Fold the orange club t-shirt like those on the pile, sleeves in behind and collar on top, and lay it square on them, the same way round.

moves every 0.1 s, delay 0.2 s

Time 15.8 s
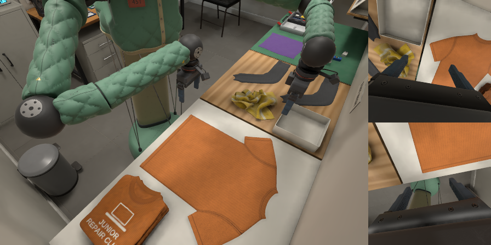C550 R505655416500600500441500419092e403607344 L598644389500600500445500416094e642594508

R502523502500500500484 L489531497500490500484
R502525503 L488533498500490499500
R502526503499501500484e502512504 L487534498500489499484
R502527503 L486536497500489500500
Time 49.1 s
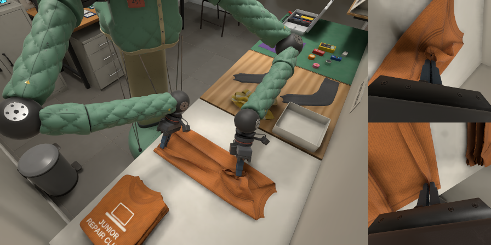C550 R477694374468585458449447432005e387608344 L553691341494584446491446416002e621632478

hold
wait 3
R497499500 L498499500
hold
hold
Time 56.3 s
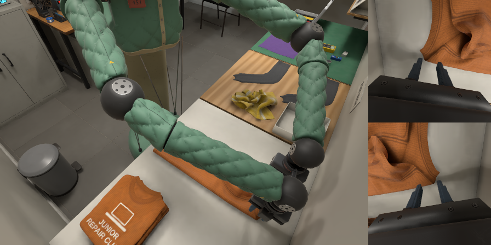C550 R563690305491599506580511441038e457599356 L586689334492599506420490560036e620607452

R499514500 L500514501
R499510501 L499510501
R499505501 L499506500
R498501501 L499501500
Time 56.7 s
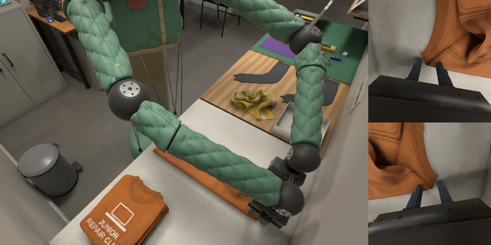C550 R564697304491599507580511441038e460603358 L586696335492599507420489560036e619609451

hold
hold
hold
R497500502500500500493 L498499501500500500495
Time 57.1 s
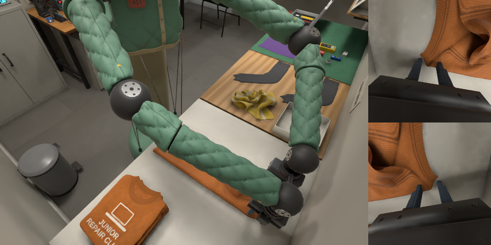C550 R564697304492599506580510441038e461604359 L586697334492599506420490560036e618610451

R495500503500500500487 L497499503500500500490
R494500504 L496499503
R494500504500500500487 L496499503500500500490
R496500503e515504509 L495499503500500500490
R496500503500500500490 L496500503500500500494
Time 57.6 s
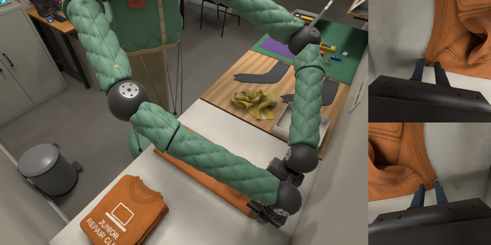C550 R563697305492599506580510441025e459604358 L586697335492599506420489560026e619610452

R495500503500500500491 L496500503
R495501503500500500497 L496500503500500500496
R495501503 L495500503
R495501503 L496500503
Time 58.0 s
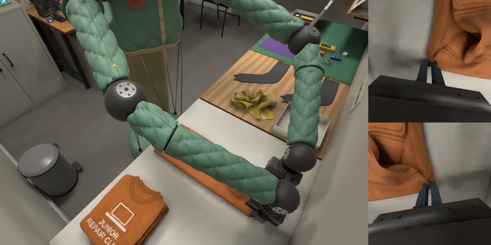C550 R562697305492599506580510441009e457603357 L584697336491599506420489560011e619610452

R496502503500500500504
hold
hold
L498500502500500499505
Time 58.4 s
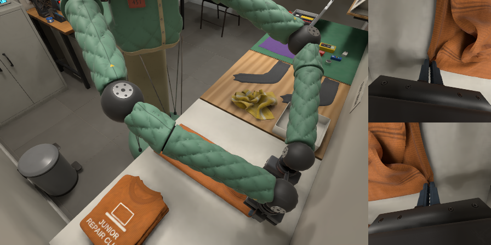C550 R561697306492599506580510441006e456603356 L583697336491599506420489560006e619610453

hold
L498500501500500500500
L498500501500500500497
R498498502 L499498501500500500496
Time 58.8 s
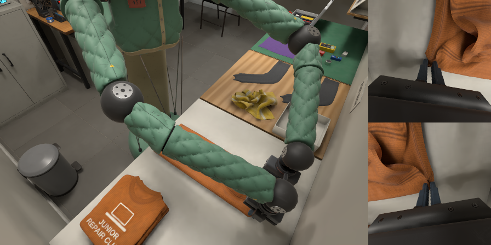C550 R561697306492599506580510441006e456603356 L583697337492599506420490560011e619610453

L499498501500500500504
hold
hold
hold
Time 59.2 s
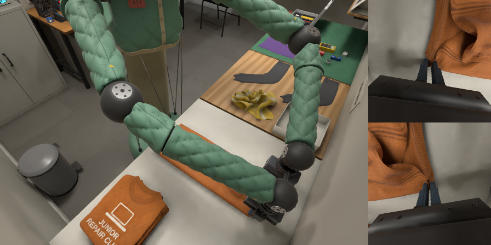C550 R561697306492599506580510441006e455603356 L583697337491599506420490560011e619610453

R498499501
R498499501500500500494 L499499501500500499490
hold
R498500501 L499500501500500500500
hold
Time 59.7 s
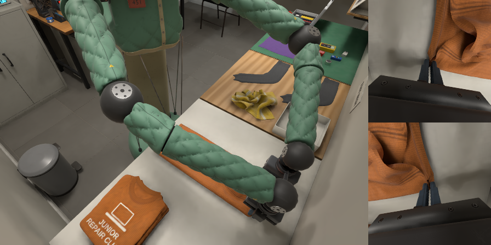C550 R561697306492599506580510441006e455603356 L583697337492600506420490560006e619610453

hold
hold
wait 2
R498496501 L499497500
R498492501499500499500 L498493500500500499500
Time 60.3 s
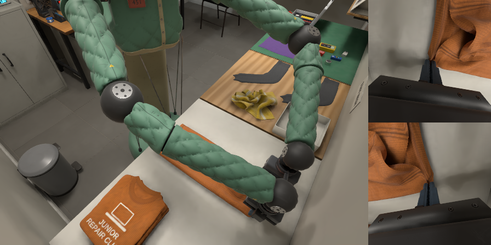C550 R561697306492599506580511441003e455603356 L583697337492599506420490560003e619610453

R498488501 L498488501499500498500
R497483502499500498500 L497483502
R496481503499500498500 L497481503499500499500
R495480503499500498500 L496480503499500498500
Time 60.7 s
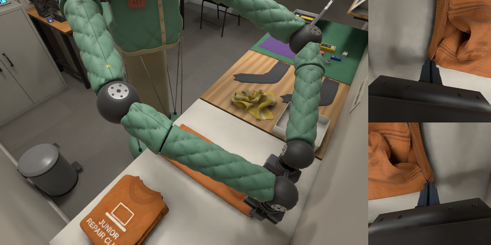C550 R561694306493600505580509441003e453602355 L583694337493600505420491560003e620609453

R494482504499500499500 L495482504
R494484504499501499500 L494484504499500499500
R495488504e504496501 L495488504
R495491503500500499500e504499502 L496491503500500499500
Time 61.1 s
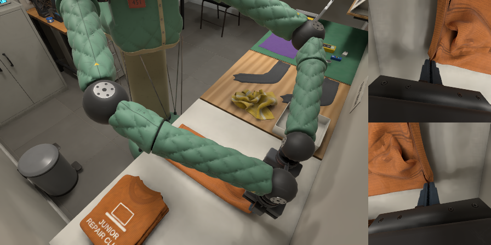C550 R559686308495600504580506440003e447598351 L582687338495600504420494560003e622606455

R497493502 L497494502
hold
hold
hold
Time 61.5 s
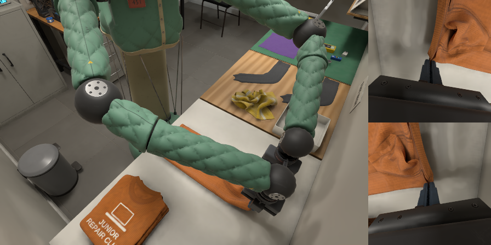C550 R558684308496600504580505440003e444595349 L580684339496600503420495559003e623605455

R497493502499500499500 L497493502499501499500
R495488504 L495488504
R492484505498500498500 L493484505499500498500
R491483506498500498500 L492483506499500498500e500494497
R490482507498500498500 L490481507498500498500
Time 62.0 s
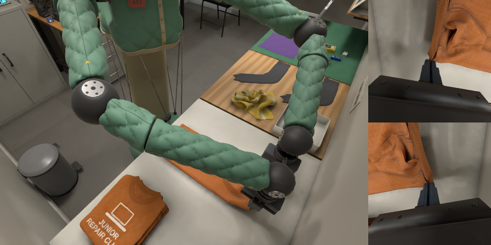C550 R557682309497600503580504440003e441594348 L580682339497600503420496560003e623604456

R489481508499500498500 L489481508498500497500
R487480510499500497500e487494495 L487480509498500497500
R485480511498500497500e483493495 L485479511498500497500
R482479513498500497500e480494495 L483479513498500497500
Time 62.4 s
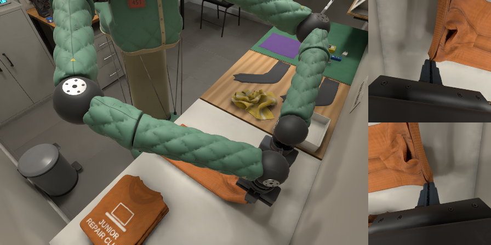C550 R553674312500600500580500440003e433590344 L576675342501600500420501560003e625600458

R480478515498500497500e478494495 L480479515498500497500
R478479516498500497500e477493495 L478479516498500497500
R476481518498500496500 L476480518498500497500
R474482519497500496500 L474481520498500496500
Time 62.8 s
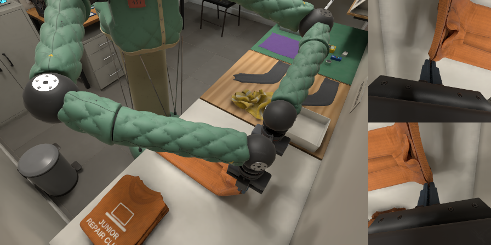C550 R546666317505600496580494440003e420585341 L569666347505600496420506560003e627597460

R471482521497500496500 L471483521497500496500
R469485523497500496500 L469485523497500496500
R467487525497500496500e466497499 L467487525497500496500e496498492
R466490526498500496500e466497500 L466490525498500496500e495498490
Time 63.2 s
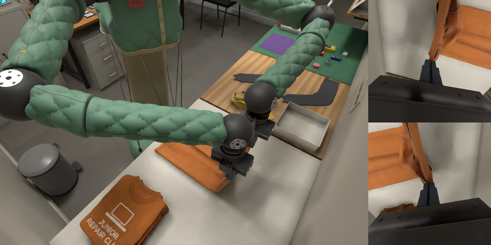C550 R536658325511599492579487441003e405580338 L558658355511599492420513559003e628595460

R465493526498500496500 L466492525497501496500
R464496527497500496500 L464496527497501496500
R465499526497500496500 L464499527497500496500
R465502526497500496500 L465502527497500495500
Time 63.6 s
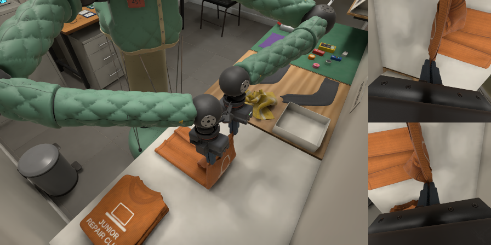C550 R521654336517598488578479441003e387578338 L544654366517598487422521559003e627594458

R465505526497500496500 L465505526497500495500
R466509526497500496500e468508508 L466508525497500496500e485511480
R467511525497500496500 L467511525497500496500e484512480
R471513523497500496500 L472513523498500496500
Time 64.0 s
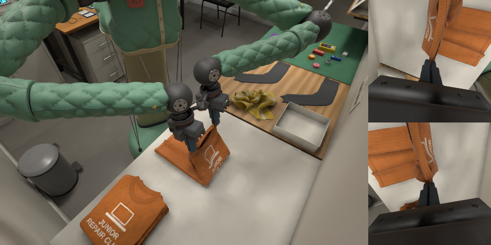C550 R506655347523596483577471442003e370580341 L529655377523596483423529558003e623598452

R473515521497500496500 L473516521498500496500
R475519520497500496500 L475518520497500496500
R478519518497500496500 L478519518497500496500
R481520516497500496500 L481520516497500496500
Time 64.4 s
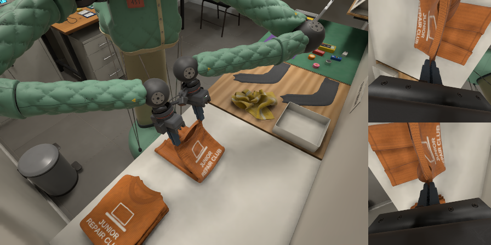C550 R492661357529593479574464444003e355585345 L515661387529593479425536556003e616604444

R484520514497500497500 L483520515497500496500e484505483
R486520513497500497500 L486520512497500497500e486493480
R488521511497500497500 L488520510498500497500e487499484
R491520508498500497500 L491520509498500497500e488510492
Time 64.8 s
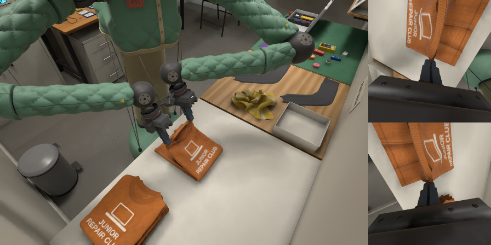C550 R484670364534591475572457446003e346592350 L506671394535590475428543554003e608610437

R493518507498500497500 L493519508498500497500
R495518506497500497500 L495518506498500497500
R496517505497500497500 L496517504498500497500
R497516504498500497500 L498516504498500498500
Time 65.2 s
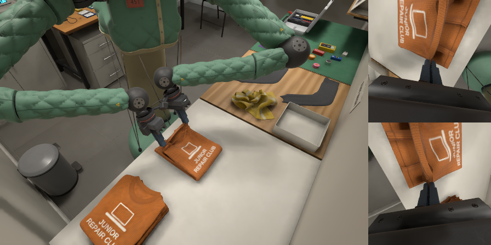C550 R479680367538588472570452447003e340598354 L502680397539588472430548553003e603613432

R498514503499500498500 L498514503498500498500
R499512502498500498500 L499512502498500498500
R500510501 L500510502
R500505501
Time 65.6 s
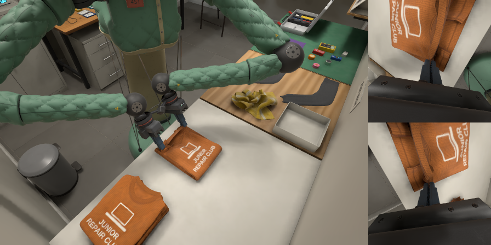C550 R477687368542586469568448448003e338604357 L500687398542586470432552551003e599618431

hold
L501499501
hold
hold
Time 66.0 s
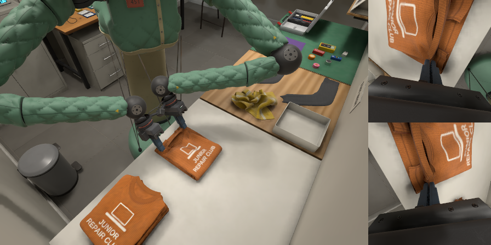C550 R477690368543585468568447449003e337606358 L500690398543585469432553551003e598619432

R501499501
R502499501e505497496
R503499501 L501499502e501496498
hold
L501499502
hold
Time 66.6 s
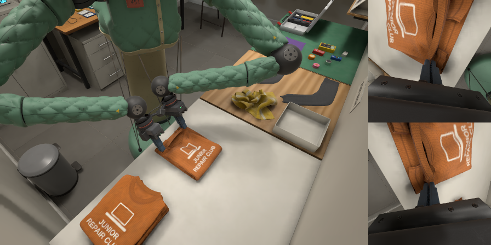C550 R478690368543585468568447449003e338605357 L500690399543585469432553551003e599619431

hold
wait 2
R500501502 L500501501
R499502503 L499503502
R499503503 L499503503
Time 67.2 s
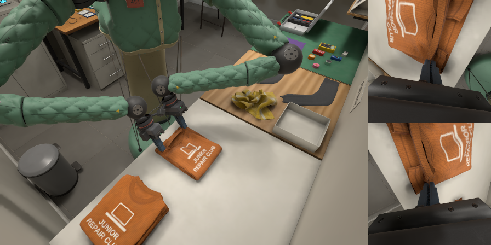C550 R478690368543585468568447449003e339605357 L500690399543585469432553551003e599618431

R499502503500500500510 L499502503499500500510
R500500502500500500509 L500500502499500500509
R501497500500500500519 L501498501500500500519
R501496500 L501496500
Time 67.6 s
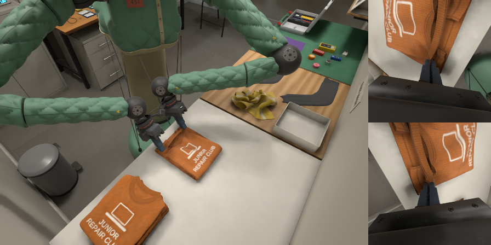C550 R477692369543585469568447449003e338606357 L500692399543585468432553551003e598619431

R501496501500500500514 L501496500500500500507
R499497503501500502500 L499497502501500502500
R496499505503500504505 L496499505503500504505
R495499506504500506500 L494499506505500506500
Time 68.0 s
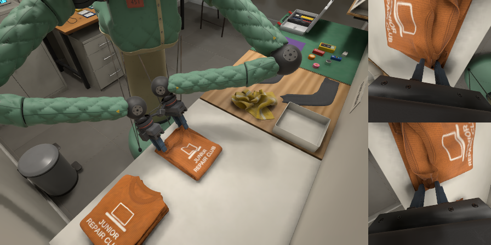C550 R478691369543585469568447449026e338606357 L500691399543585468432553551025e598619431

R494498506505500507506 L494499506505500507506
R493497506506500508500 L493497507506500508500
R493496507506500509503 L493496507506500508504
R494494506506500508500 L495494505505500508500
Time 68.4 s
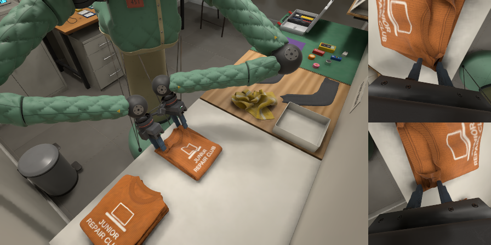C550 R475691371536590474571456446037e340603356 L498691401536590474428544554036e600620434

R496493505506500508500 L496494504505500508500
R497493503505500507500 L497494503505500507500
R499495503504500505500 L498495503504500505500
R500496502
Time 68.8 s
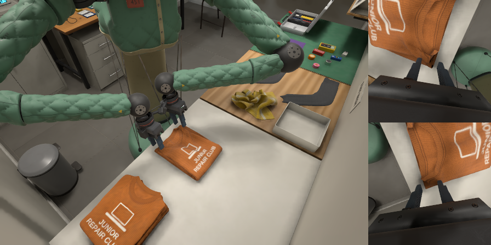C550 R472689373524595482576470443040e343599353 L495689403524595482424530557040e603621438

R500498501500500501500
hold
hold
R501500501 L501499501500500501500
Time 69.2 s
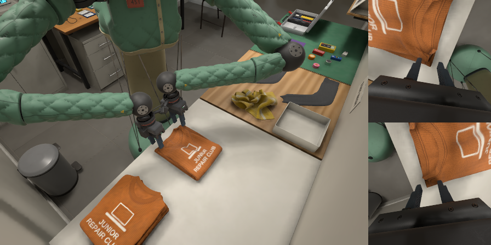C550 R472688373520597485577475442040e345597352 L494688403520597485422525558040e605620439

R503501501501500501503 L502501500501500501503
R504502500501500502500 L504503498501500501500
R505504498501500502505 L504505497501500502505
R506507498502500503500 L504507497502500503500
R506508499502500503503 L504508497502500503500e505499505
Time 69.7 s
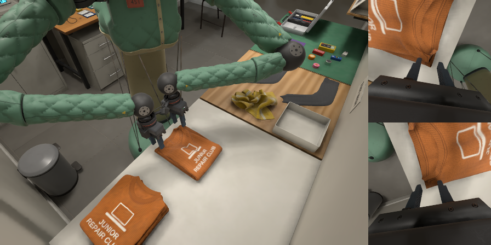C550 R473689373519597486578477441040e347597351 L495689403519597486422523558043e605620440

R504509500502500503500 L503509498502500503500
R502510501503500503500 L502509499502500503500
R502509501502500503500e512502496 L501509500502500503500
R501508501501500503500e511501496 L501508500502500503503
